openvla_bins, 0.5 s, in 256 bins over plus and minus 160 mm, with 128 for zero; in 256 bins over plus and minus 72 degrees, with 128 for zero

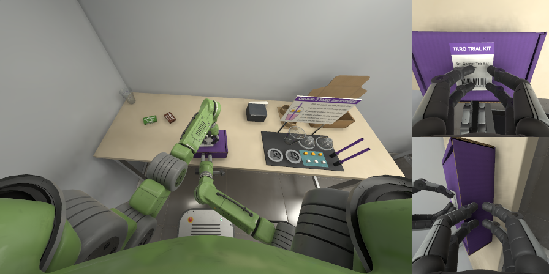R 4 119 780, 2 -43 90, -1 90 43, 6, tips 18 -11 147, 18 11 147, -18 11 147, -18 -11 147. L 19 16 800, 0 54 84, 100 2 -1, 21, tips 19 19 146, 18 -18 146, -18 -19 146, -18 18 147. Base. Head 0 57. Camera 774, 0 -54 -84

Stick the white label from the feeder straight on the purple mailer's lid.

128 128 128 128 128 128 13 128 128 128 128 128 128 128 128 128 128 128 128 128 143 119 128 128 128 46 128 128 128 128 128 128 128 128 128 128 128 128 128 128 128 128 128
